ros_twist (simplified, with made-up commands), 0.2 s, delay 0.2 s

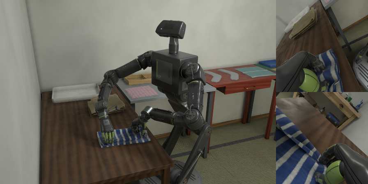R 520 -15 17, 1 3 -100, 22 97 3, 28, tips 15 26 124, 21 70 125, 4 69 125, -13 65 122, -27 67 110. L 310 23 16, -1 -2 -100, 6 100 -2, 29, tips 15 -27 124, 21 -70 125, 4 -72 125, -13 -66 121, -28 -68 109. Base. Camera 1174 1239 899, -53 -76 -37, -82 58 -1

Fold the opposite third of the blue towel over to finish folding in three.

right_twist: {linear: {x: -0.001, y: 0.012, z: -0.001}, angular: {x: 0.00, y: 0.00, z: 0.00}}
right_gripper: {position: 0.055}
right_thumb: {thumb_x: 0.000, thumb_y: -0.027, thumb_z: 0.004}
right_index: {index_x: 0.000, index_y: 0.021, index_z: -0.001}
right_middle: {middle_x: 0.000, middle_y: 0.023, middle_z: -0.001}
right_ring: {ring_x: 0.000, ring_y: 0.037, ring_z: 0.000}
right_little: {little_x: 0.006, little_y: 0.025, little_z: 0.001}
left_twist: {linear: {x: 0.001, y: 0.014, z: 0.000}, angular: {x: 0.00, y: 0.00, z: 0.00}}
left_gripper: {position: 0.057}
left_thumb: {thumb_x: -0.001, thumb_y: 0.028, thumb_z: -0.003}
left_index: {index_x: 0.005, index_y: -0.018, index_z: 0.000}
left_middle: {middle_x: 0.000, middle_y: -0.024, middle_z: -0.001}
left_ring: {ring_x: 0.000, ring_y: -0.020, ring_z: -0.002}
left_little: {little_x: 0.000, little_y: -0.024, little_z: -0.002}
cmd_vel: {linear: {x: 0.000, y: 0.000}, angular: {z: 0.00}}
